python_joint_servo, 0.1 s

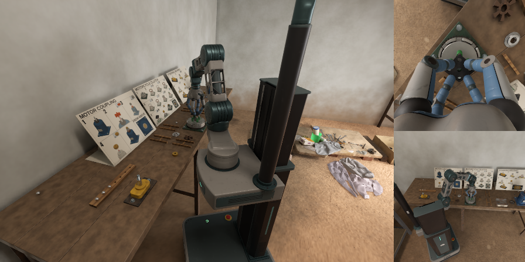R joints 97 -15 15 108 0 57 -52, 89 -523 116, 0 0 -100, 87 -49 0, 35, tips 0 -27 158, 27 0 158, 0 27 158, -27 0 158. Torso joints 566. Base. Camera 288 644 617, -15 -86 -49, -98 18 -1
arm.servo_j([1.697, -0.262, 0.256, 1.885, -0.005, 0.999, -0.914])
arm.gripper.move(0.035)
arm.move_thumb(0.000, -0.027, 0.158)
arm.move_index(0.027, 0.000, 0.158)
arm.move_middle(0.000, 0.027, 0.158)
arm.move_ring(-0.027, 0.000, 0.158)
torso.move(0.566)
base.move(0.000, 0.000, 0.000)

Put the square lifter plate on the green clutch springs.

arm.servo_j([1.696, -0.261, 0.265, 1.892, -0.005, 0.983, -0.915])
arm.gripper.move(0.020)
arm.move_thumb(0.000, -0.012, 0.152)
arm.move_index(0.008, 0.000, 0.149)
arm.move_middle(0.000, 0.007, 0.149)
arm.move_ring(-0.008, 0.000, 0.149)
